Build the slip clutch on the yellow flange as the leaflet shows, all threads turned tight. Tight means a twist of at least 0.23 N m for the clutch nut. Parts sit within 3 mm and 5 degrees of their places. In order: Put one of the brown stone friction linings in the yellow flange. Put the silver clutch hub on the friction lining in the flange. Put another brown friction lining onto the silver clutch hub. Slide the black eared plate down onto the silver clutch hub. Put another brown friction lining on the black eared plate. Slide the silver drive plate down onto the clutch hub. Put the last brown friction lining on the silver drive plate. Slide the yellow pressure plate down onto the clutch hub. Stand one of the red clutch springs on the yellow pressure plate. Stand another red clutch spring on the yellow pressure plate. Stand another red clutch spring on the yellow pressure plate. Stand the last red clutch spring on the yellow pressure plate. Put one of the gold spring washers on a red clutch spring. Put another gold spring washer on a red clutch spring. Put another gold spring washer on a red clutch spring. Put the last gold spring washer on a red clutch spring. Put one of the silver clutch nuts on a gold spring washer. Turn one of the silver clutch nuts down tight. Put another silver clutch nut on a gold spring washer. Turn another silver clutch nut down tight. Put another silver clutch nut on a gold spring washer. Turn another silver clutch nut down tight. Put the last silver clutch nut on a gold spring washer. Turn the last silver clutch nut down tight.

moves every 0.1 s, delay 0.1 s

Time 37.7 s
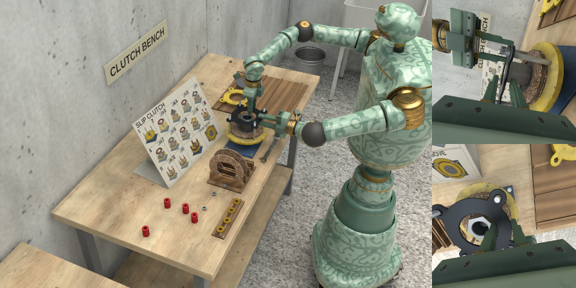C538 R537781661501600500541500591030e592708705 L543778644409500541500600501025e585737563

L501499500501500500475
hold
L501500499500500500500
R501498500499500500500
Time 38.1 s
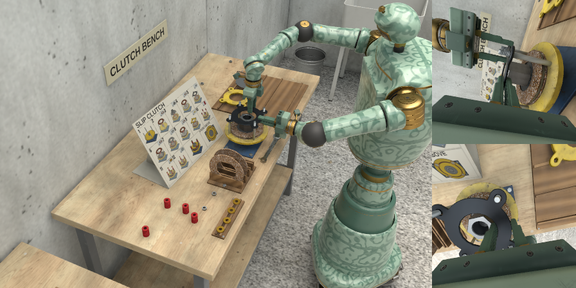C538 R537781661500600500541500591030e592708705 L543778644409500541501600501005e585737563

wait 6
R500499500500500500513
hold
hold
hold
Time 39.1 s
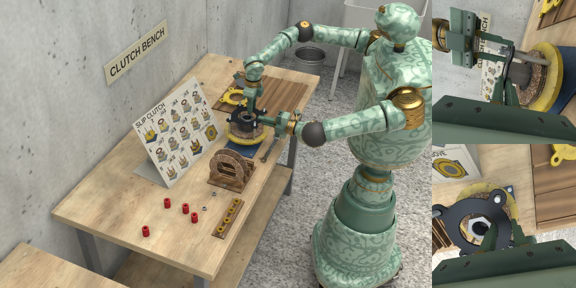C538 R537781661501600500541500591030e592709705 L543779644409500541501600501005e585737563

R501498500
hold
L501497500
hold
hold
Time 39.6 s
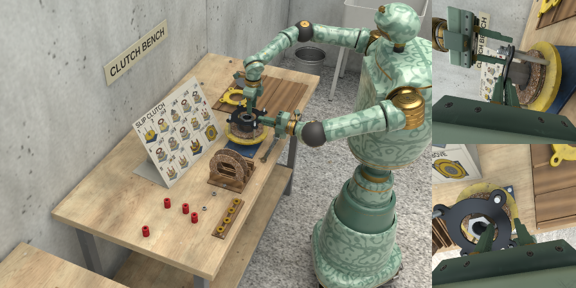C538 R537781661500600500541500591043e592708705 L543779644409501541502600501005e584737563

hold
R501497500
R501492500
R501482500 L501500500
R501472501 L501504500
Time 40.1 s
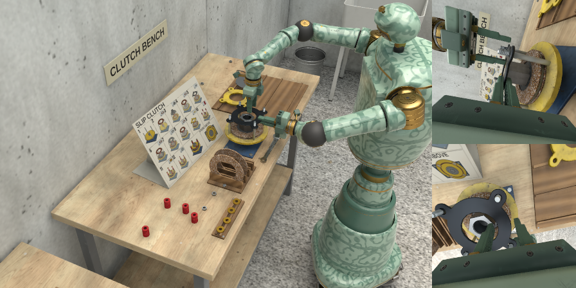C538 R537777661500600500541500591043e593706705 L543779644409501541501600501005e585737563

R502472507 L501510500
R503479518 L501515500
R504489532 L501516500
R504495544 L501515500500500499500
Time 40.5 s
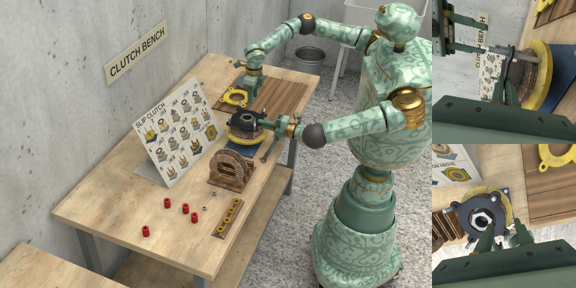C538 R538768668500600500541500591043e595701711 L543785644409501541501600501005e586741565

R505499551500501500500 L501511500499500498500
R506502552500503500500 L501507500499500498500
R507505553500506500523 L501504500499500499510
R508509553500509499500 L501501500500500500505
